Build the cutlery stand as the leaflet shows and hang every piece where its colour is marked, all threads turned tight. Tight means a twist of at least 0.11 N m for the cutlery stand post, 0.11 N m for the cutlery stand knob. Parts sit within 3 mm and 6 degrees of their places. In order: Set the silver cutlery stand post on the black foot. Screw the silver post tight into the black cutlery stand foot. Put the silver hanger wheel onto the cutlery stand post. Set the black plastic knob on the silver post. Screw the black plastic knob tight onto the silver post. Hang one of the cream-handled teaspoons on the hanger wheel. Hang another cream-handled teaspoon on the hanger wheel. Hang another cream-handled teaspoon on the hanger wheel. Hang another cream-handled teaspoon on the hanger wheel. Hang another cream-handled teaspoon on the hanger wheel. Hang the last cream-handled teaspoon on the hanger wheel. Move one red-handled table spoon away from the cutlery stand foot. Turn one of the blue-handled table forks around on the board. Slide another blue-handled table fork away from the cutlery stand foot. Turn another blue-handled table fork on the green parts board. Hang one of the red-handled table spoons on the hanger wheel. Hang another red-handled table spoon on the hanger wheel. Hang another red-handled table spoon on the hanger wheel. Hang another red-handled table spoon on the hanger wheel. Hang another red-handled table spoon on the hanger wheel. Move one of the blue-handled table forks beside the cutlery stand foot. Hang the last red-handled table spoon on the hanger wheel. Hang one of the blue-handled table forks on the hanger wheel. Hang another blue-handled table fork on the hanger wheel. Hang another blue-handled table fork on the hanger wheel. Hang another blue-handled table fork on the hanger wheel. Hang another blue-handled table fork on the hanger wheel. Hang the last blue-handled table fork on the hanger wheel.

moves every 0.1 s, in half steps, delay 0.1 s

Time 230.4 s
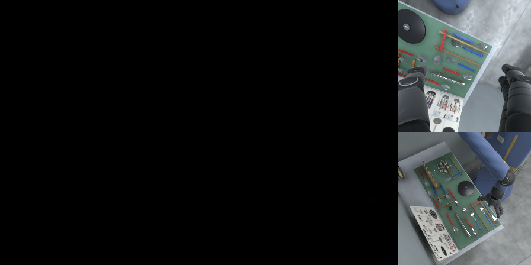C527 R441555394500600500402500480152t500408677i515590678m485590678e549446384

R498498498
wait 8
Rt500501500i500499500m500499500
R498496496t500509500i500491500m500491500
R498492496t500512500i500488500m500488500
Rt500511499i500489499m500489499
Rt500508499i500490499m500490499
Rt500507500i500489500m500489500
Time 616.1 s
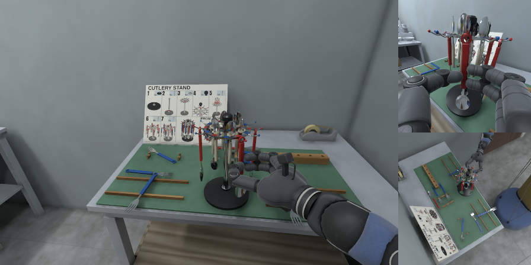C527 R522578364452512587588500548006t500485658i515513660m485513660e613476254

hold
hold
R502498496503496500500t500506497m500497499
R506500498503492500500t500505497
R511500502503484500500i500497499
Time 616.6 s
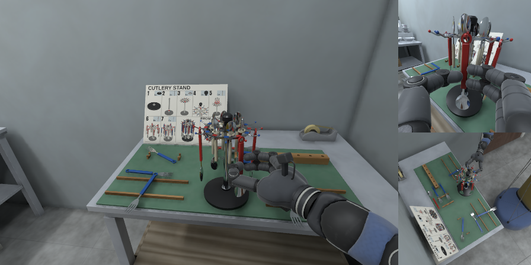C527 R523577364451511587587500549006t500485658i515513660m485513660e613476254

R513496508500476500500
R520496513500470500500t500504498m500498500
R522498516500462500500
R523498521500456500500
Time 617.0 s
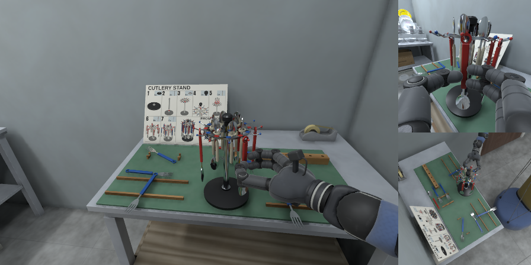C527 R526578365438510578578500562006t500485659i515513660m485513660e614472254

R525496527499452498500m500498499
R523496531499450498500e498498554
R522496533499448498500
R517496537499448498500
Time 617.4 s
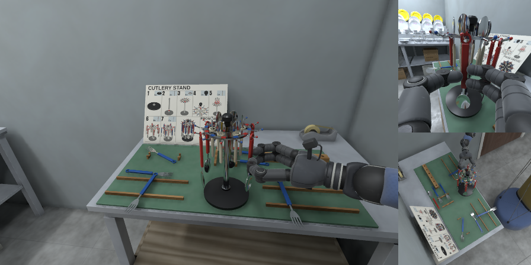C527 R530578369416510553553500585006t500485659i515513660m485513661e614471261

R513496535500450500500
R508494534500454500500
R504494532499458498500
R500494527499464498500
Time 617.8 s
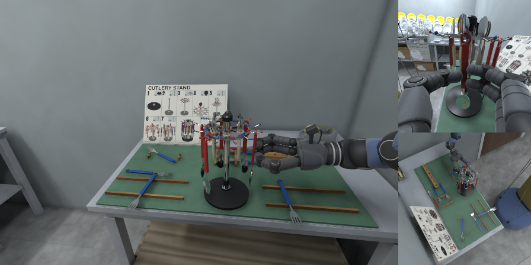C527 R534578376402510520520500598006t500485659i515513660m485513661e611473279

R498494521500470500500
R498496514502478499500
R498496507500488497500i500498499
R496498498499500498500
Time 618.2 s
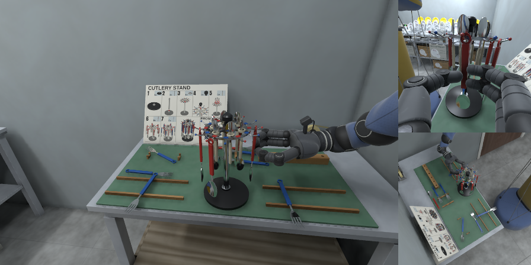C527 R535578380401510499499500600006t500485659i515513660m485513661e607472296

R496500491500508500500
R497500490500508500500
hold
hold
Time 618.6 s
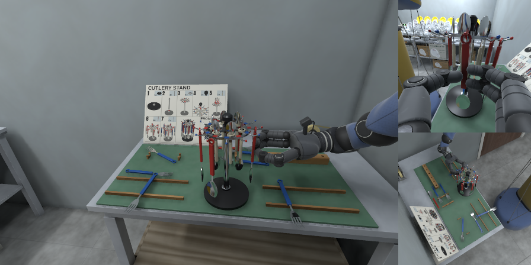C527 R535578380401510501501500600006t500485659i515513660m485513661e607472294

hold
R499500498500498497500
R500502497499494496500
hold
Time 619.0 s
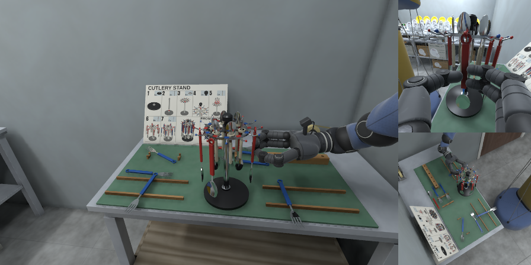C527 R535579380401511501501500600006t500485659i515513660m485513661e607471294

Rt500503498
Rt500501500i500499500m500499500
Rt500499500i500501500m500501500
Rt500498500i500502500m500503500
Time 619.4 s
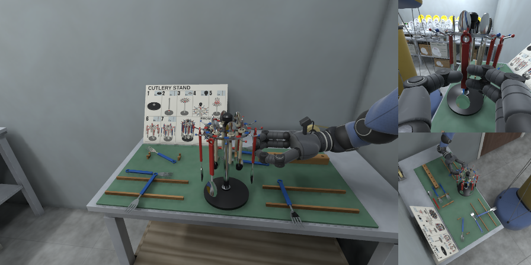C527 R535579380401512499499501600006t500485659i515513660m485513661e607470296

Rt500496500i500504500m500504500
Rt500497500m500504500
Rm500502500
hold
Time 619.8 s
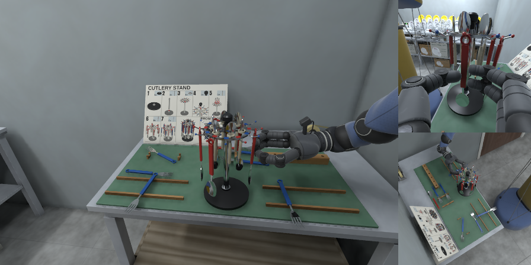C527 R535579380401512499499501600012t500481659i515516660m485516661e607470296

hold
hold
hold
R510496500
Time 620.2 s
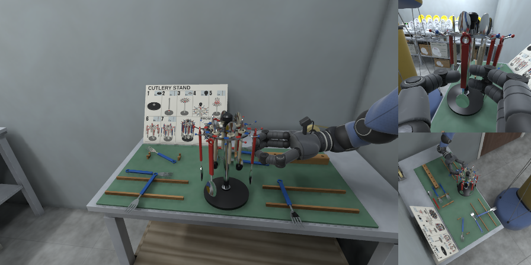C527 R535579380401512499499501600013t500481659i515517660m485517661e607470296

R523494501
R537494503508498497500
R543496511517496493500
R537500523532494486500
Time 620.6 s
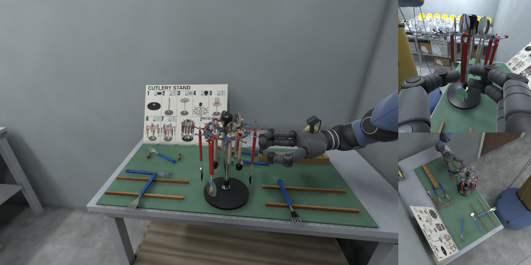C527 R542579380401514498498497600013t500481659i515517660m485517661e607470296

R522506533547490480500
R509510543558484474500
R500514547566480471500
R497516550567476470500e478452564
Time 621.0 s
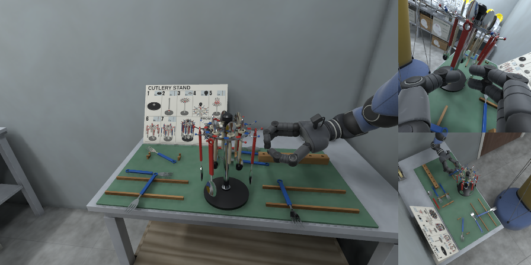C527 R546582389404529498486462591013t500481659i515517660m485517661e605461306

R496516548566472468500e479462553
R497518547565468467500e479464548
R497516547562464466500e477470547
R497516547559462466500e477474547
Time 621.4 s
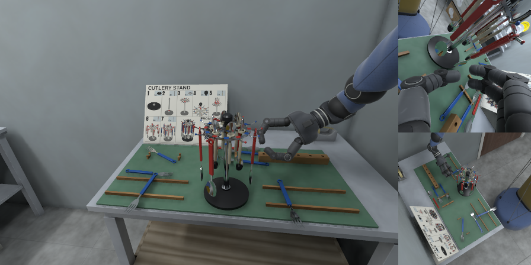C527 R546587399414551499458430557014t500481659i515517660m485517661e601451317

R496516548558458467500e477484542
R496518548555454467500e475490546
R494516549552450466500e473496540
R496518548549448466500e474504539
